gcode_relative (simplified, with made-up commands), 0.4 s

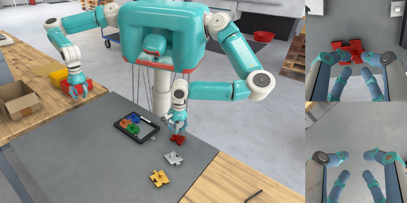R 374 -290 148, 0 -1 -100, 10 99 -1, 35, tips 0 -24 123, 24 0 123, 0 24 123, -24 0 123. L 317 205 59, 1 -1 -100, 38 -92 1, 26, tips 0 20 123, 19 0 123, 0 -19 123, -19 0 123. Base. Camera 976 395 680, -75 -35 -57, -43 90 0

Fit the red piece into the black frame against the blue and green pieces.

T1 G91 G1 X0.0 Y0.0 Z0.0 A0.0 B0.0 C0.0 S35.2
T2 G91 G1 X-2.0 Y2.9 Z-25.0 A0.0 B0.0 C0.0 S13.1
T2 M100 (thumb) 0.0 -6.5 0.2
T2 M100 (index) -6.6 0.0 0.5
T2 M100 (middle) 0.0 6.6 0.5
T2 M100 (ring) 6.6 0.0 0.5
